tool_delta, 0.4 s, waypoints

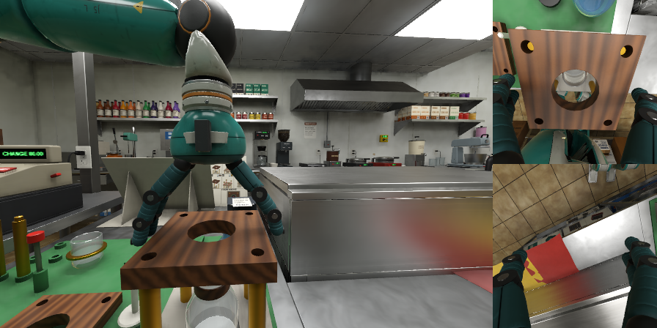R 391 -78 58, 0 100 0, -95 0 33, 126, tips 0 -75 146, 12 74 147, -12 74 147. L -45 99 206, 1 100 1, 100 -1 5, 126, tips 0 85 140, 12 -84 141, -12 -83 141. Base. Head 19 4. Camera 282, 0 7 100, 100 0 0

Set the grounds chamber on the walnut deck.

R500500500 L500500488t500497502i500505502m500504502 B500500500
